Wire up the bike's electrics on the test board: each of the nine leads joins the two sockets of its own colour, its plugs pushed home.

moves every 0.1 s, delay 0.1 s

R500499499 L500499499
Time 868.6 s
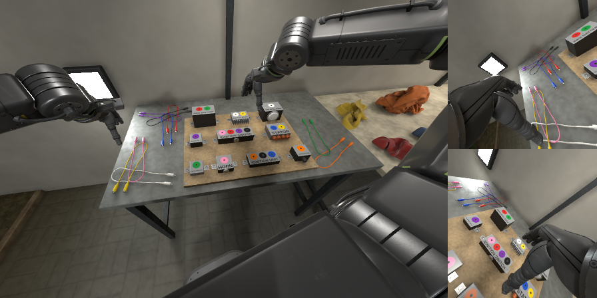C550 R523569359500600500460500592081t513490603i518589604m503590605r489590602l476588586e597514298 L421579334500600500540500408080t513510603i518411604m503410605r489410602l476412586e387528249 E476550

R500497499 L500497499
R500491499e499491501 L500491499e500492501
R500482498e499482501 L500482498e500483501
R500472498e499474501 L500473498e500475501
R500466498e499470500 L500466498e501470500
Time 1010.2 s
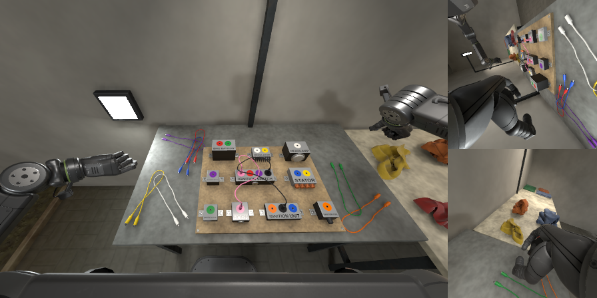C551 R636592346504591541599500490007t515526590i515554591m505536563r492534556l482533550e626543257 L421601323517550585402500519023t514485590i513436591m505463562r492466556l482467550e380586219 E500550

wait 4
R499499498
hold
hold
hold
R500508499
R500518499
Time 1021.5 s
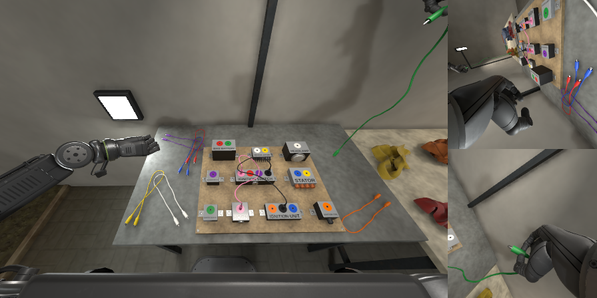C551 R610516350537592511476498597000t515530589i515549591m505537553r491536547l482535543e613511259 L435602340513550586401499516007t515475590i515446592m505463562r492466556l482467550e373573242 E500550

hold
L500499498
hold
L500499498
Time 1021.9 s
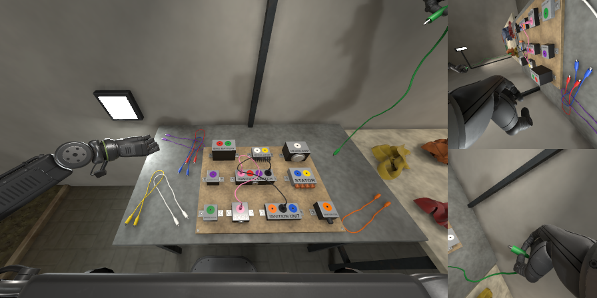C551 R610516350537592511476498597000t515530589i515549591m505537553r491536547l482535543e613511259 L435601340513550586401499516007t515475590i515446592m505463562r492466556l482467550e373573242 E500550

Rt502514493i503486491
hold
R498498498500497499500
R493495497501490496500
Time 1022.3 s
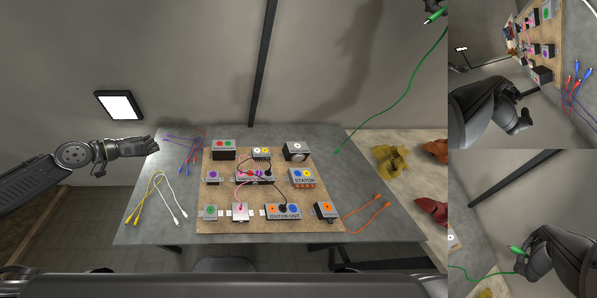C551 R610516350537592511475498597000t515531590i515549591m505537553r491536547l482535543e613511259 L435601340513550586401499516007t515475590i515446592m505463562r492466556l482467550e373572242 E500550

R487493496503483493500
R484492495504479491500
R483492494505477491500
R482492494505477492500
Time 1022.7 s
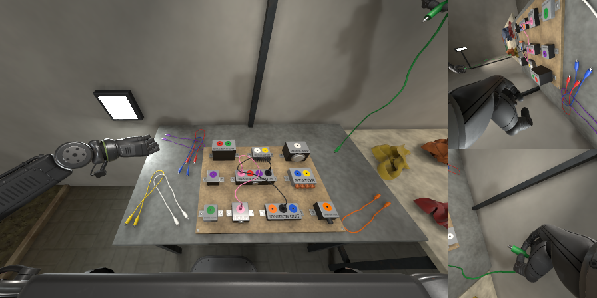C551 R605513349542588523455498589000t515531590i516549591m505537553r491536547l482535543e614513258 L435601340513550586401499516007t515475590i515446592m505463562r492466556l482467550e373572242 E500550

R482492494506477492500e505505495
R482493495506477493500e505505495
R481493495507476493500e505506495
R480494494507476493500
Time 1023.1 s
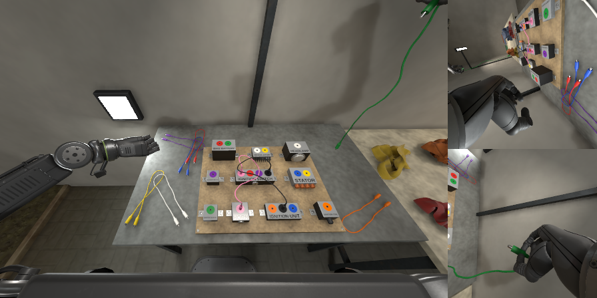C551 R599511349541582540433497574000t515531590i516549591m505537553r491536547l482535543e616515256 L435601340513550586401499516007t515475590i515446592m505463562r492466556l482467550e373572242 E500550

R480495494507477494500
R479495494508477494500
R479496494508477495500
R478496494509476495500
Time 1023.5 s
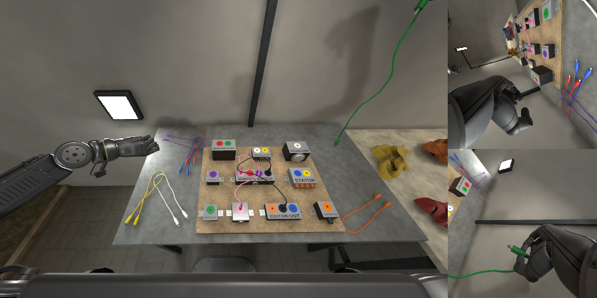C551 R592509348534575557416497554000t515531590i516549591m505537553r491536547l482535543e618518255 L435601340513550586401499516007t515475590i515446592m505463562r492466556l482467550e373572242 E500550

R477496494509476496500
R476496494509476497500
R475496494510477498500
R474496494510477498500e503506501
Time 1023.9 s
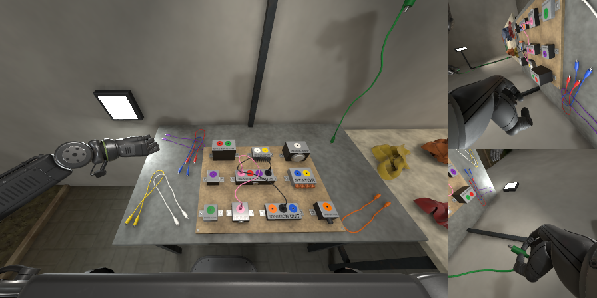C551 R583508347519567571404497529000t515531590i516549591m505537553r491536547l482535543e620521256 L435601340513550586401499516007t515475590i515446592m505463562r492466556l482467550e373572242 E500550

R473497495510477499500
R470497494510476499500
R468497494510476500500
R465497494510476501500
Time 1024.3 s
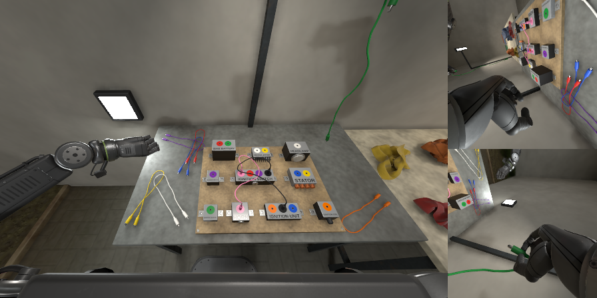C551 R573507346500558581400497502000t515531590i516549591m505537553r491536547l482535543e620524257 L435602340513550586401499516007t515475590i515446592m505463562r492466556l482467550e373573242 E500550

R463497494510477501500
R459497494510477502500
R454496494510476503500e494499514
R448496493509476503500
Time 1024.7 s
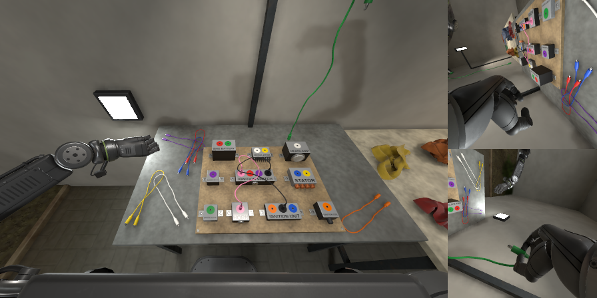C551 R559506344477549584403496475000t515531590i516549591m505537553r491536547l482535543e619525261 L435602340513550586401499516007t515475590i515446592m505463562r492466556l482467550e373573242 E500550

R443496493509477504500
R436495492509478504500e486502531
R432495492508479504500e482506538
R430495492506482504500e478508542
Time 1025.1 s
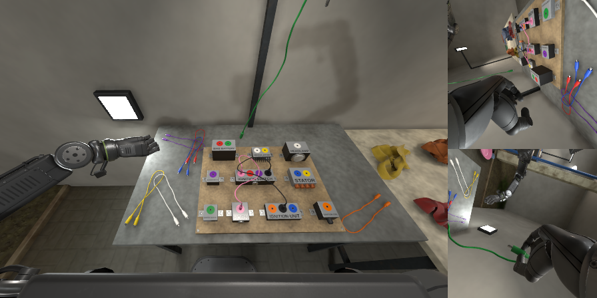C551 R538504342454539580413497451000t515531590i516549591m505537553r491536547l482535543e615524270 L435602340513550586401499516007t515475590i515446592m505463562r492466556l482467550e373572242 E500550

R432495492505486504500e475506541
R436495492
R443495491
R452496492
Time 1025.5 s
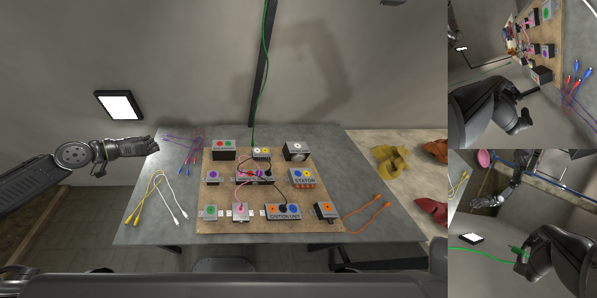C551 R516502340444535575419496441000t515531590i516549591m505537553r491536547l482535543e607524281 L435602340513550586401499516007t515475590i515446592m505463562r492466556l482467550e373572241 E500550

R462496493
R471497495
R480498496e489492505
R489499497e494495502
